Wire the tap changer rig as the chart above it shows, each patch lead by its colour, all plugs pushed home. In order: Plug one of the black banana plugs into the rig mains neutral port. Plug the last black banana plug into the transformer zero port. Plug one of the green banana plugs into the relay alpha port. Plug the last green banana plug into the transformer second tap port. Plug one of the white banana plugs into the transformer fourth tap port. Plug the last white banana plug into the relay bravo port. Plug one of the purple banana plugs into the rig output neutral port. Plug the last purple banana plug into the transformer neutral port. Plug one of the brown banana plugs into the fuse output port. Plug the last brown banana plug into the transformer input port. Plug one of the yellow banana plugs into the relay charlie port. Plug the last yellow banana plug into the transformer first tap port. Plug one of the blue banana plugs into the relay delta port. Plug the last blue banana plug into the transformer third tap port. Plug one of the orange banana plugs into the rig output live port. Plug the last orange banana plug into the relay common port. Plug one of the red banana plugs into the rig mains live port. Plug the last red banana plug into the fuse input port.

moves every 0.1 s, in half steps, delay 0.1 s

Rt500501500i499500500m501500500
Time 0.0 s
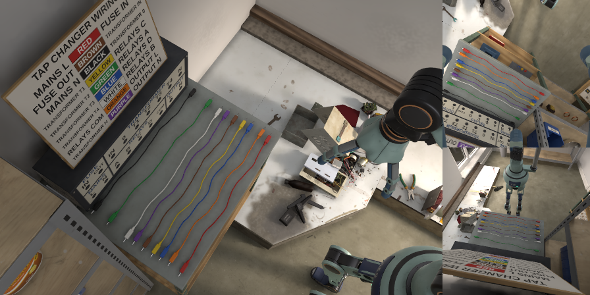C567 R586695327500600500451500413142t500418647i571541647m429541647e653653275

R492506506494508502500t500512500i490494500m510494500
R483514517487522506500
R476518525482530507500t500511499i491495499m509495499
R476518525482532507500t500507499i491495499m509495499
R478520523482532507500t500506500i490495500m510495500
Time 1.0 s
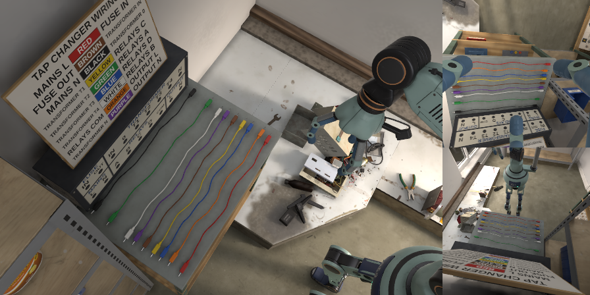C567 R575703336483596476419473448091t500441647i544526647m456526647e643656285

R478520523482532507500t500509500i490494500m510494500
R478520523481530508500t500509500i490494500m510494500
R478520523481532508500t500510500i490494500m510494500
R475520523481532508500t500512500i490494500m510494500
R477520522482532510500t500512500i489494500m511494500
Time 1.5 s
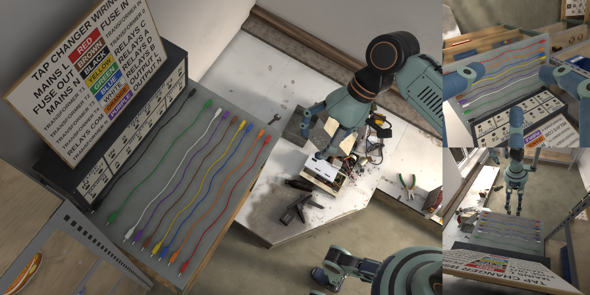C567 R569709342468589467410460481059t500456647i530517647m470517647e639658292

R478520523484532508500t500512500i490494500m510494500
R477520522482532507500t500512500i495497500m505497500
R477520522481530508500t500512500i496497500m504497500
R478520523482532510500t500504500i498499499m502499499
R479520522484532508500t500504499i491495497m509495497
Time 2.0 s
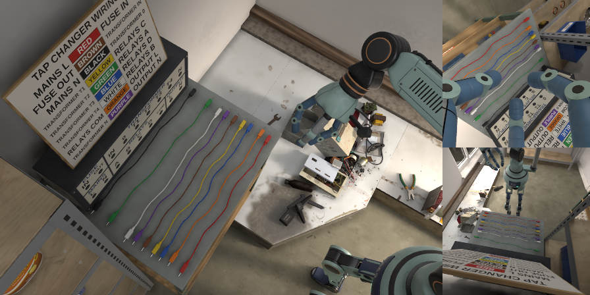C567 R561714349451579464413453515031t500474647i519511647m481511647e638660296

R478520521481532508500t500505500i499500500m501500500
R477520522481532508500t500507498i494496497m506496497
R477522522481532508500t500512495i488493493m512493493
R478520521484530508500t500500501i503501501m497501501
R484514516487524506500t500497502
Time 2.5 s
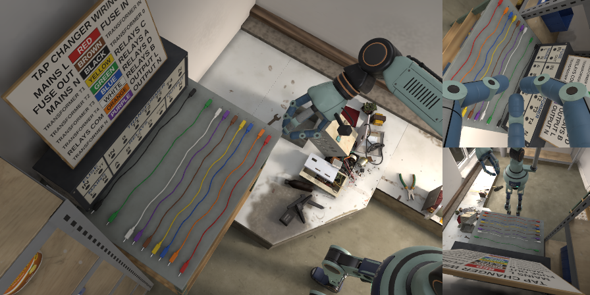C567 R555719355435569468426453549008t500484643i509505642m491505642e637661299

R492506506
Ri504503502
Rm499501501
hold
B502502500
B506506499
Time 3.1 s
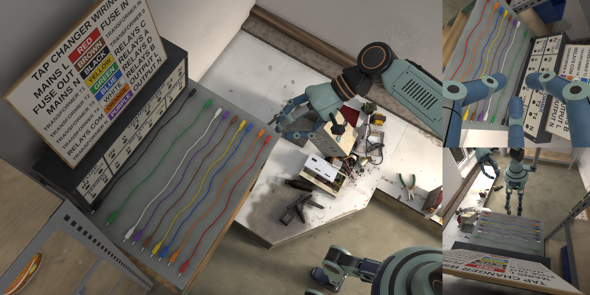C567 R553721356431566470431454556025t500479646i518510647m482510647e637661300

B513512497
B519518495
B525523494
B529528494
B532531493
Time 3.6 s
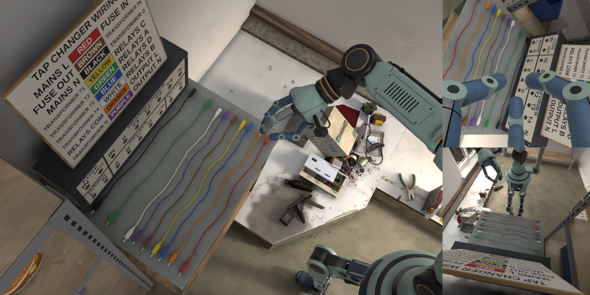C567 R542721355431566471432454557025t500479646i518510647m482510647e627661297

B535533492
B536534492
B536534492
B535533492
B533531492
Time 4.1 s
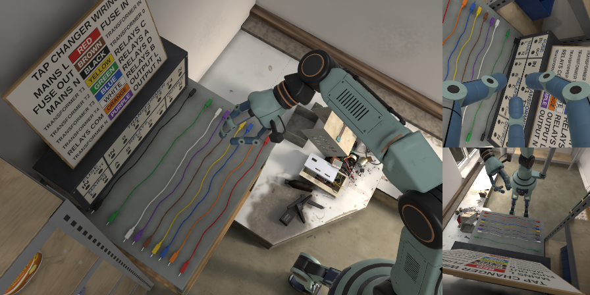C567 R518721351430566473434454559025t500479646i518510647m482510647e602661292

B529528493
B525523494
B520519496
B515514497
B509508498
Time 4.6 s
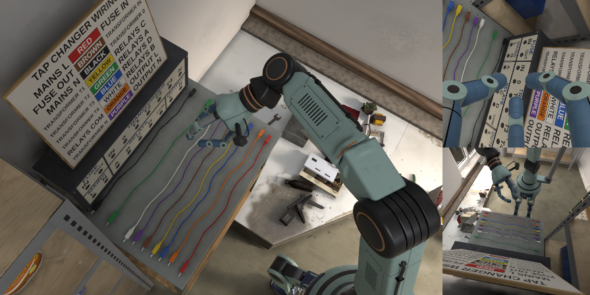C567 R500721350430567475435454561025t500479646i518510647m482510647e582661288

hold
hold
hold
hold
hold
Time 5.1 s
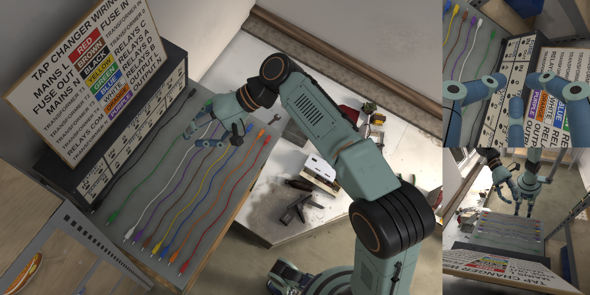C567 R500721350430566475435454561025t500479646i518510647m482510647e579661288

hold
hold
R500502500
R500508500e500508500
R500518500e500520500
R501528499e500530500
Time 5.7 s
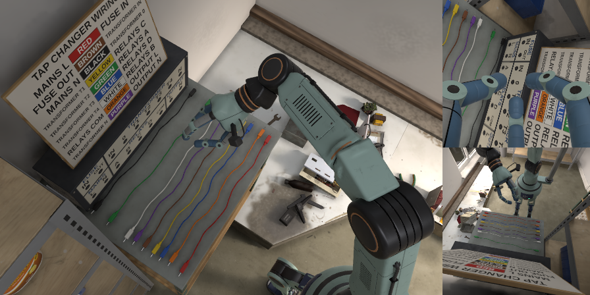C567 R499721350430567475435454561025t500479646i518510647m482510647e579662288

R501534499e500536500
R500544500e499540501
R499548501e499542501
R499546501e499542501
R500544500e499542501
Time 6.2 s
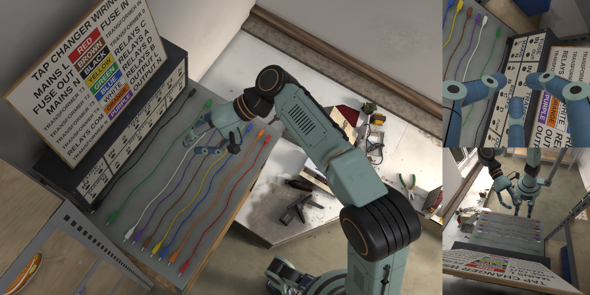C567 R499732350430567475435454561025t500479646i518510647m482510647e579672288

R500542500e497540500
R500542500e497540500
R499542501e497540500
R499540501e497540500
R500542500e497540500
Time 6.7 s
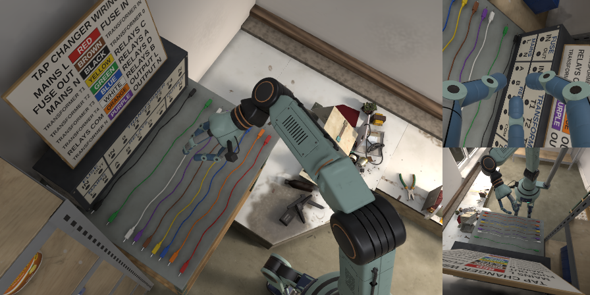C567 R499744350430567475435454561025t500479646i518510647m482510647e578683288

R500540500e496540498
R499540501e494542500
R499542501e494542500
R500540500e494542497
R499542499e494542497
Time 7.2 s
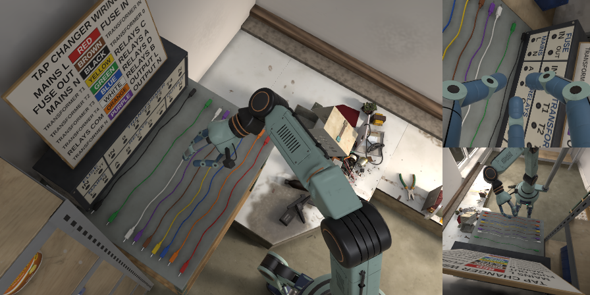C567 R499756350430567475435454561025t500479646i518510647m482510647e577694288

R499542499e493542498
R500538500e493542498
R500536500e494542497
R500538500e494540497
R500540500e494540497
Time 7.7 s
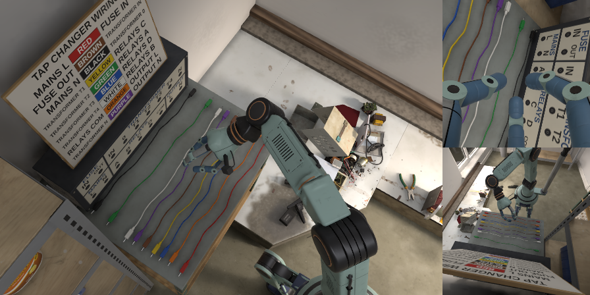C567 R499767350430566475435454561025t500479646i518510647m482510647e575706287

R501538499e494538497
R501532499e496536496
R501524499e496532496
R501514499e499518499
hold
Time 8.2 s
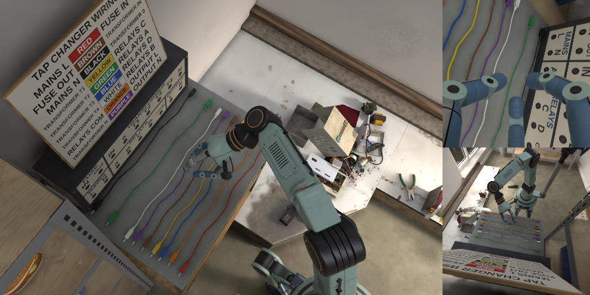C567 R499776350430566475435454561025t500479646i518510647m482510647e574716285

hold
hold
hold
hold
E495488
E486463
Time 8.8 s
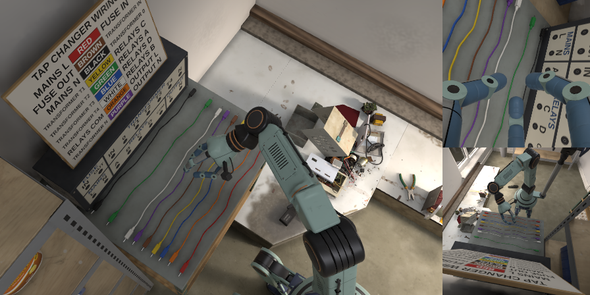C567 R499777350430566475435454561025t500479646i518510647m482510647e574717285

E475435
E470420
E473429
E483455
hold
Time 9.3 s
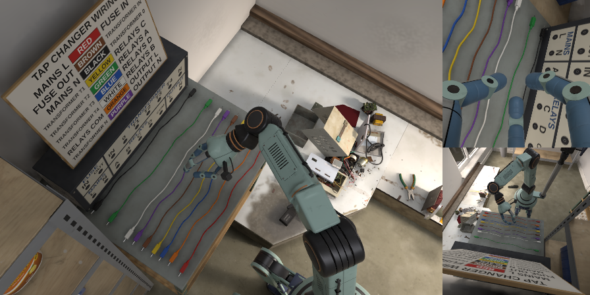C567 R499777350430566475435454561025t500479646i518510647m482510647e574717285

hold
hold
hold
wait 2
R485506493
R468514485498502499500
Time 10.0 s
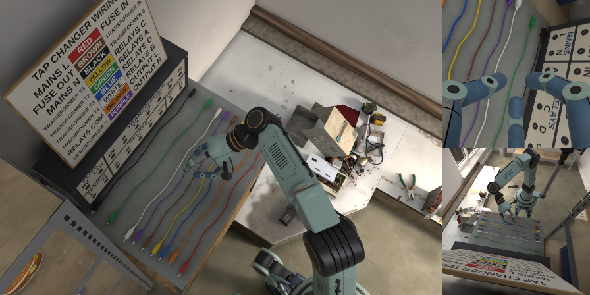C567 R499777350430566475435454561025t500479646i518510647m482510647e574717285

R454520477498504496500
R443524473498504496500
R432526467497504498500
R424530464497504498500
R422532464497506495500
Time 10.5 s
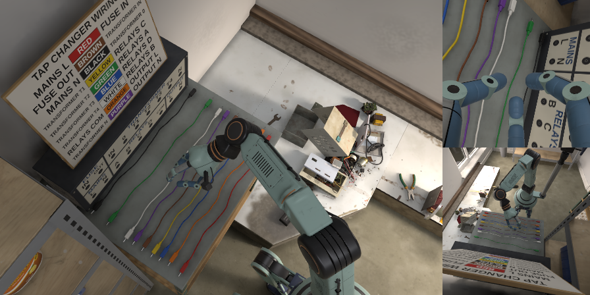C567 R485782343431568476436457563025t500479646i518510647m482510647e571717285

R418532466497506495500
R414530471498506496500
R412530477497506498500
R408526484497504498500
R409524490497504498500
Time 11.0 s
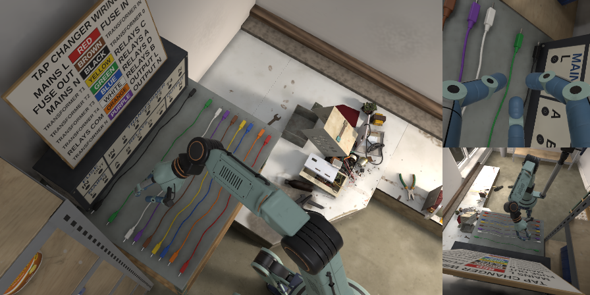C567 R462791335433571477437462568025t500479646i518510647m482510647e562722289

R417520499498504499500
R426516503498504499500
R438512505
R452510506500502500500
R473504505500502500500
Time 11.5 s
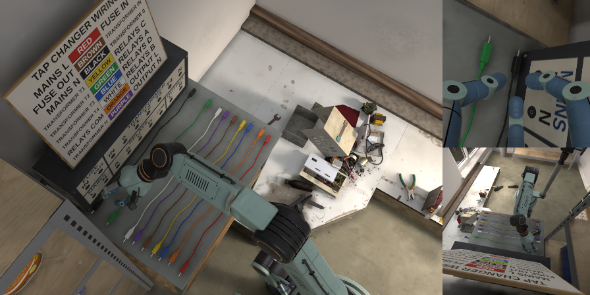C567 R441796334434572477438465570025t500479646i518510647m482510647e549732295

hold
R500500500
hold
R498504499
R488516496
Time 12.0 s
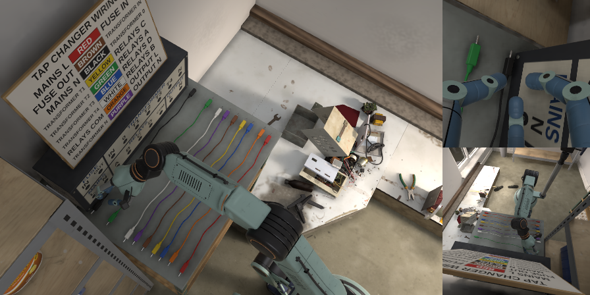C567 R437797334434572478438465571025t500479646i518510647m482510647e547734296

R478530493
R473536492
R473536492
R477528494
R482522496
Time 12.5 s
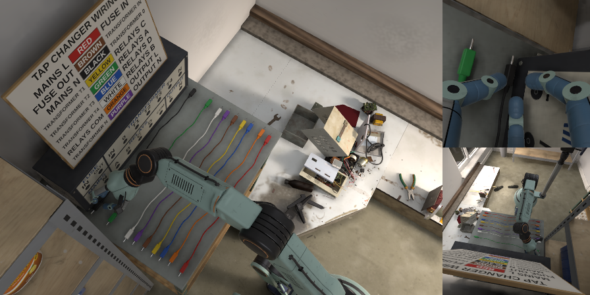C567 R432804332434572478438465570025t500479646i518510647m482510647e542738297

R491518498
R494516501m499504500
R496510502i500504500
R496508502i500505501m498505501
R500508500m498506502
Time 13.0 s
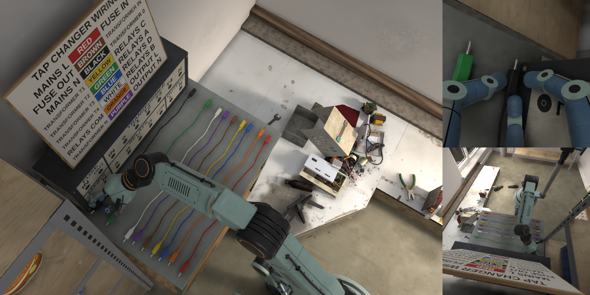C567 R430808332434572478438465570022t500479646i518508646m484507645e541740298

R503508500t500504500i497502501m501503502
R506508502t500504499i494499498m503499499
R509508505t500510495i486493493m510493494
Rt500510496i486492493m511491494
Rt500509496i489493494m509492495
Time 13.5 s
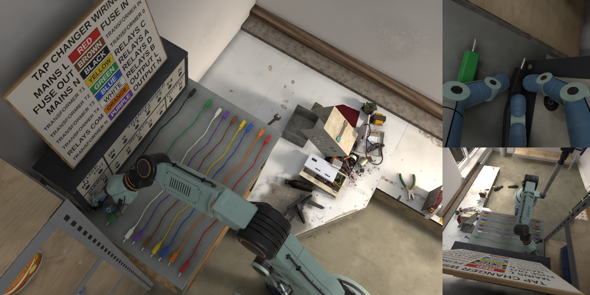C567 R432810332434572478438465570013t500484645i512508645m489508644e541739298

Rt500504499i496497498m505495498
Rt500504499i497498499m506494497
Rt500503499i498499500m505495497
R502500501t500507497i493497496m510492493
Rt500509495i491496494m513491491
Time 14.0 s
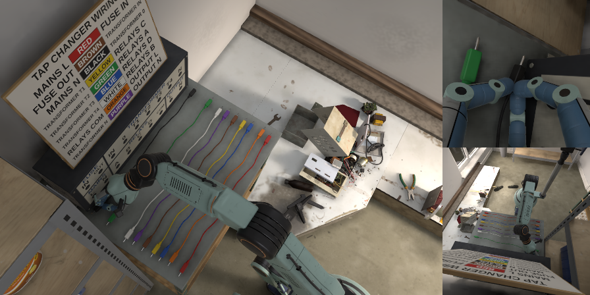C567 R432810332434572478438465570002t500489644i505502641m492506643e541739298

Rt500510495i490495494
Rt500511494i489494493m514489490
Rt500509496i492496496m511491493
Rt500506498i495498498m508493495
R498502499t500506497i495498497
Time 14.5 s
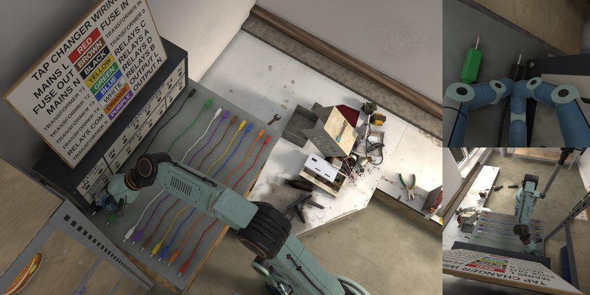C567 R432810332434572478438465570000t500490644i504502641m494507643e542739298

R497496498t500505497i496498497m507493495
R492486497t500505498i496498498m506493496
R490484497t500502499i499500500m502497498
Rt500497502i504503503m497502502
Rt500491502i511507503m490506502
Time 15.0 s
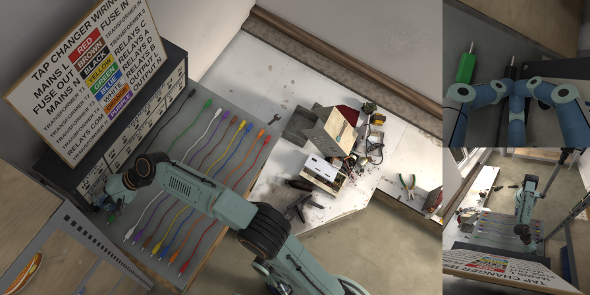C567 R431807331434572478438465570000t500490644i505502642m493504644e541739297

Rt500491502i511507503m490505502
Rt500493501i509506502
Ri505503502
R499502502i502502501m498501501
R495506503t500499500m498501501
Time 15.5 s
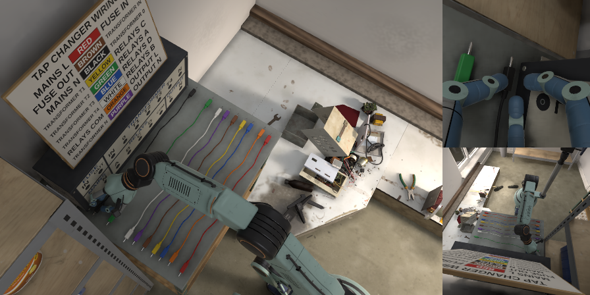C567 R431807331434572478438465571022t500481646i517509646m484509646e541739297

R493510502m498502501
R493514502
R496514502i500503501m498504501
R497508500
R498504499494500498500i499504501m498505502
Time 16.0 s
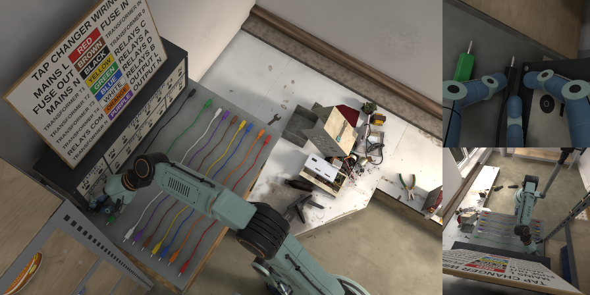C567 R430809332434572478438465571023t500480646i518508646m483507646e541740298

R502502497487500495500i499504501m498506502
R505500497481500492500
R507498498478500493500i499503500
R507498498482498494500i500503500
Ri500501500m500498499
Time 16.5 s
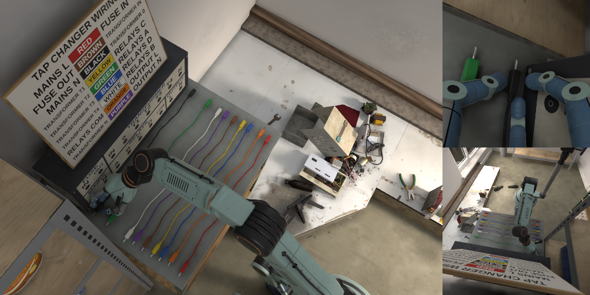C567 R431809331437571469437477574026t500480646i517511647m482513648e539743300

Ri501499500m500497499
Ri500498499
Rm500497499
Ri500499500
R496500502506496502500m500498500
